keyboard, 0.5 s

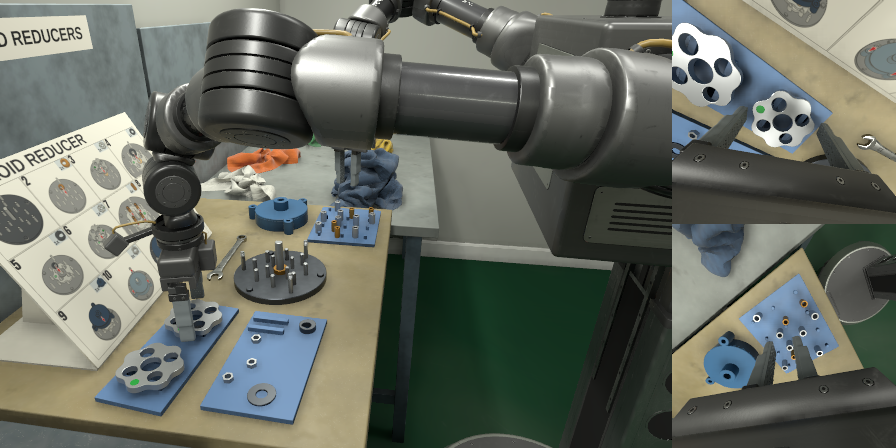R 25 349 966, 0 100 0, 86 0 -51, 25. L -222 424 580, 0 100 0, -14 0 99, 98. Base. Camera 1306, 0 43 90, 100 0 0

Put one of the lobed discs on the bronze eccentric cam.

L> f2 x26
